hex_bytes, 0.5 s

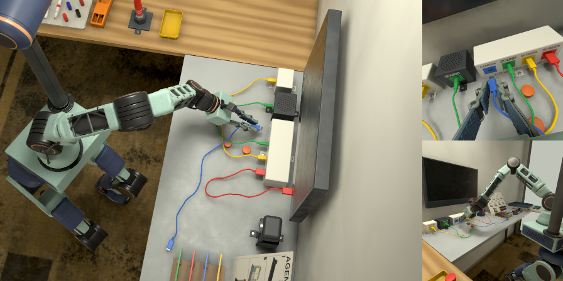R 188 1653 722, 76 64 -11, -15 1 -99, 16. Base. Camera 1721, 3 93 37, 100 -3 0

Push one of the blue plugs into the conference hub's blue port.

7FA8018587E780380DFFF800800800
